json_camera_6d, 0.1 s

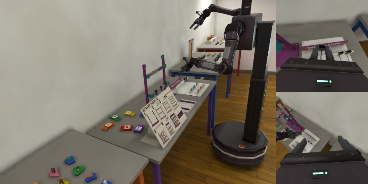R 620 -723 2078, -66 71 22, -13 -41 90, 110. L 445 -207 1936, -45 42 78, 73 -33 60, 23. Base. Camera 800, -11 -91 -39
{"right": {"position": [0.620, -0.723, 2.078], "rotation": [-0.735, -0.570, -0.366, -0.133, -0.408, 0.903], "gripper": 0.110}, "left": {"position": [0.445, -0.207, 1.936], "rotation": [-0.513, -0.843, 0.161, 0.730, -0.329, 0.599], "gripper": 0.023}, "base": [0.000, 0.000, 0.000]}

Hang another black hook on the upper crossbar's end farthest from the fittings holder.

{"right": {"position": [0.620, -0.723, 2.079], "rotation": [-0.736, -0.570, -0.366, -0.132, -0.409, 0.903], "gripper": 0.110}, "left": {"position": [0.416, -0.218, 1.897], "rotation": [-0.429, -0.889, 0.162, 0.798, -0.288, 0.530], "gripper": 0.000}, "base": [0.000, 0.000, 0.000]}
